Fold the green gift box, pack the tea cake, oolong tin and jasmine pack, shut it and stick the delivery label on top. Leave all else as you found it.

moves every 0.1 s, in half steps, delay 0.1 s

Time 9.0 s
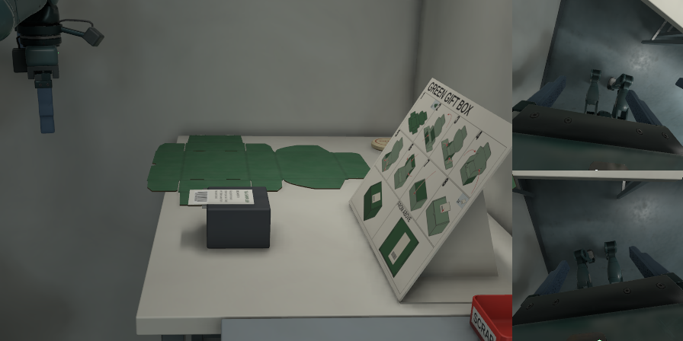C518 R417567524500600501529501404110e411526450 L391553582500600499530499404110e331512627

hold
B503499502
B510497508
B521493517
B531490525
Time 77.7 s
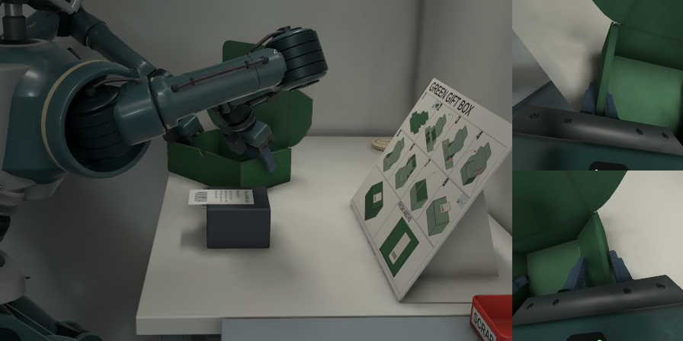C518 R509610605538581544570506429040e519538518 L469618641534587535570501429009e390534650

R508518493489498493490
R510510485493500495490
R510504481495500499490
R508502486497502499490
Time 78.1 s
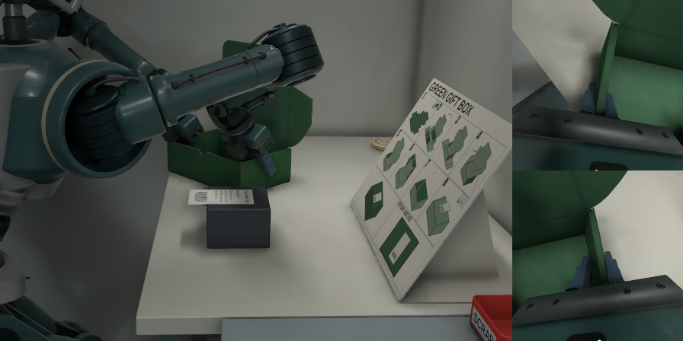C518 R510612603542581540571498430026e518537518 L469618641535587535570501428009e390534650

R508502491496502498490
R510502497500500493490
R511500499506500490490
R512500500508502486490
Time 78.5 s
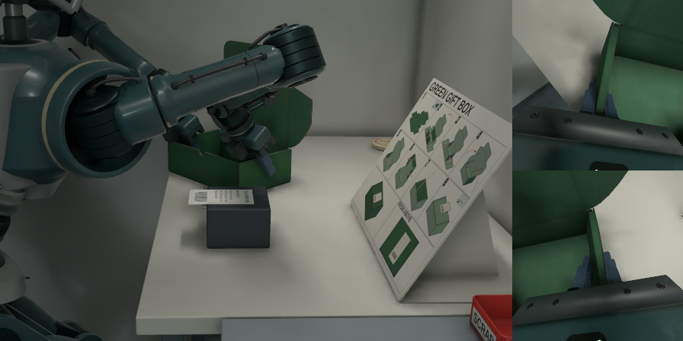C518 R511611602542580542571500430022e519538516 L470618641535587534569501428009e390534650

R512500500508502486490
R510500501506502490490
R507500500500500493491
R507502500497500495492
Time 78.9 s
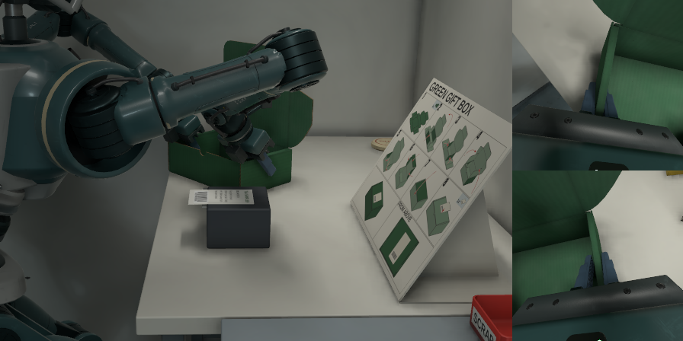C518 R512611602547575547571500429015e519539516 L470618641535587535570501428009e391534650

R504502500498500497493
R504502500498502497493
hold
hold
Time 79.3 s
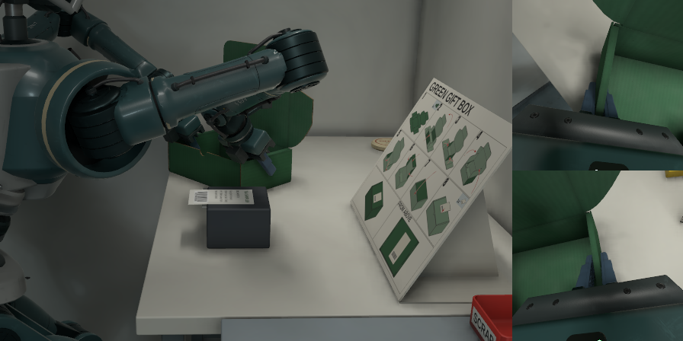C518 R512611602547574547571500429013e519539516 L470618641534587535570501429009e391534650

hold
hold
hold
R504502502502500492500e496496509
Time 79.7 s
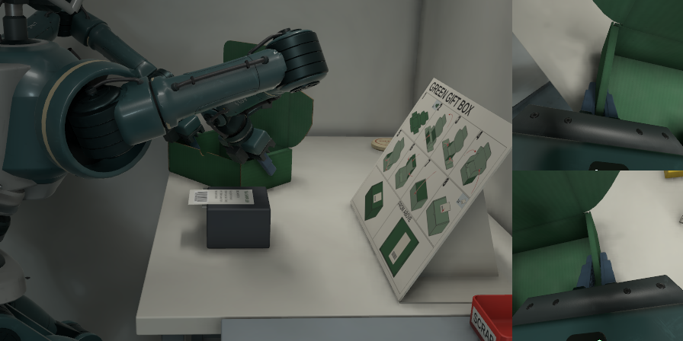C518 R512611602547574547571500429011e519539516 L470618641534587535570501429009e391534650

R505500504506500487490
R503500505506502490500
hold
hold
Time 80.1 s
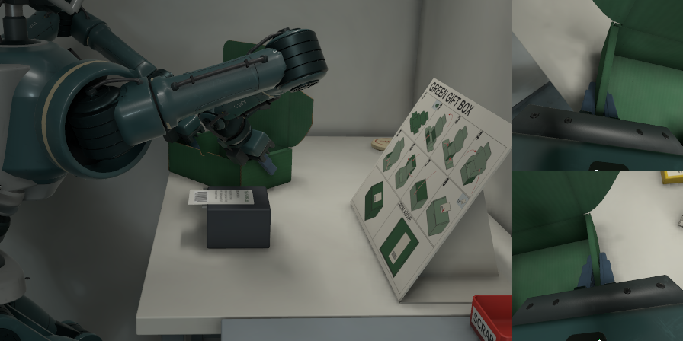C518 R513611602550571550571499429009e519539516 L470618641534587535570501429009e391534650

R500510504500500496500
R501520506497498495500
R501530506494500494500
R501538506493500495500
R500542504
